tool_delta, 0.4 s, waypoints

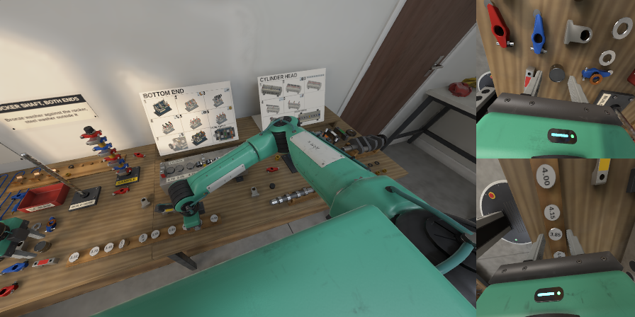R -162 634 225, 0 100 0, -30 0 95, 45. L -723 634 136, 0 100 1, -30 -1 95, 54. Base. Camera 1479, 0 76 66, 100 0 0

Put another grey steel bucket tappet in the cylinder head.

R499501500500499500500 L499502500500500499500 B500500500
